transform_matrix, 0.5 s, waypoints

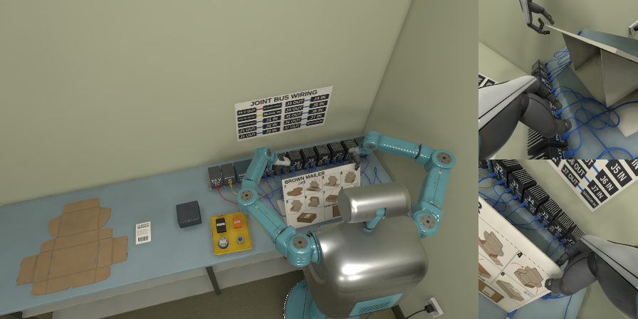R 484 -209 247, -35 -2 -93, 93 5 -35, 14, tips 16 26 125, 16 67 125, 7 43 74. L 573 141 180, 1 -2 -100, -15 99 -3, 15, tips 15 -26 124, 15 -68 126, 6 -44 74. Base. Camera -346 487 1492, 63 -8 -78, -18 -98 -5
right matrix: -0.057 0.934 -0.354 0.484 0.998 0.052 -0.024 -0.209 -0.004 -0.355 -0.935 0.247; gripper: 0.014; thumb: 0.016 0.026 0.125; index: 0.016 0.067 0.125; middle: 0.007 0.043 0.074
left matrix: -0.989 -0.148 0.013 0.573 -0.148 0.989 -0.024 0.141 -0.009 -0.026 -1.000 0.180; gripper: 0.015; thumb: 0.015 -0.026 0.124; index: 0.015 -0.068 0.126; middle: 0.006 -0.044 0.074
base: 0.000 0.000 0.000

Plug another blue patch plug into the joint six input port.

right matrix: -0.057 0.933 -0.354 0.484 0.998 0.052 -0.024 -0.208 -0.004 -0.355 -0.935 0.248; gripper: 0.001; thumb: 0.015 0.036 0.125; index: 0.016 0.059 0.125; middle: 0.007 0.044 0.074
left matrix: -0.989 -0.148 0.013 0.573 -0.148 0.989 -0.024 0.141 -0.009 -0.025 -1.000 0.180
